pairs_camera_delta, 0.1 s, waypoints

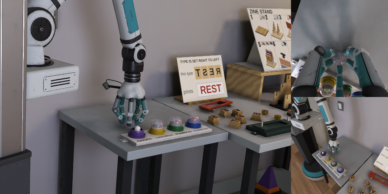R -60 85 1786, -8 96 26, 93 -2 37, 39, tips 0 -26 146, 25 -7 146, 16 22 146, -17 24 145, -26 -9 146. Base. Camera 1427, 8 -96 -26

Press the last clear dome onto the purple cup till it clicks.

position x=+3 y=-31 z=-29 rotation rx=+0.3 ry=+0.0 rz=+0.0 grip=-15 thumb thumb_x=+0 thumb_y=+14 thumb_z=-7 index index_x=-20 index_y=+5 index_z=-11 middle middle_x=-11 middle_y=-16 middle_z=-10 ring ring_x=+12 ring_y=-17 ring_z=-9 little little_x=+20 little_y=+7 little_z=-10 | base forward=+0 left=+0 turn_left=+0.0
